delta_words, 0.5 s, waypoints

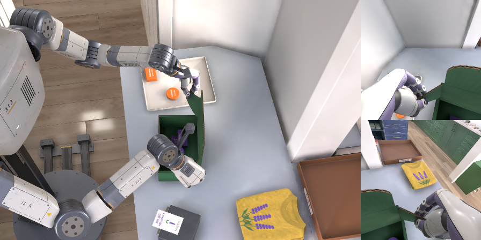R 71 1401 596, 6 92 38, 76 21 -61, 0, tips 15 38 123, 23 51 124, 6 53 125, -10 40 61, -21 39 55. L 62 1401 890, 8 92 -38, -73 -20 -65, 0, tips 15 -38 124, 23 -52 125, 6 -53 126, -10 -40 62, -21 -40 55. Base. Camera 2443, 2 87 49, 100 -2 0

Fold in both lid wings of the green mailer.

R left 15 down 1 away 22 tipaway 6 cw 20 tipleft 3t502509497i499497499m499493497r500501496l500501497 L left 13 down 2 near 21 tipnear 6 ccw 20 tipleft 3t500490497i499503499m499507497r500500496l500500497 B500500500
